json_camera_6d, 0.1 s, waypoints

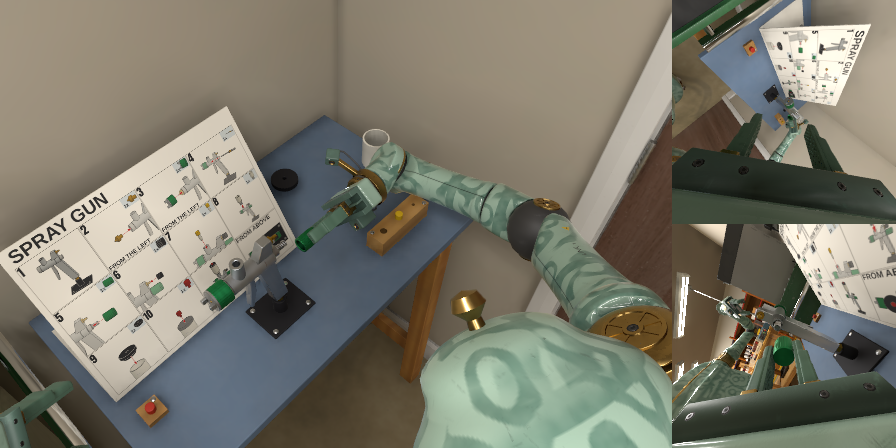R -39 20 950, -68 58 -45, -43 18 89, 26. L -272 201 584, 17 -18 97, -19 -97 -15, 60. Base. Camera 905, 0 -63 -78
{"right": {"position": [-0.039, 0.020, 0.950], "rotation": [-0.597, -0.793, -0.123, -0.427, 0.184, 0.885], "gripper": 0.026}, "left": {"position": [-0.272, 0.201, 0.584], "rotation": [-0.967, 0.154, 0.201, -0.186, -0.971, -0.148], "gripper": 0.060}, "base": [0.000, 0.000, 0.000]}

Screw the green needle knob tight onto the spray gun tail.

{"right": {"position": [-0.044, 0.019, 0.947], "rotation": [-0.599, -0.792, -0.122, -0.426, 0.186, 0.886], "gripper": 0.000}, "left": {"position": [-0.272, 0.201, 0.583], "rotation": [-0.964, 0.154, 0.215, -0.189, -0.970, -0.151], "gripper": 0.060}, "base": [0.000, 0.000, 0.002]}
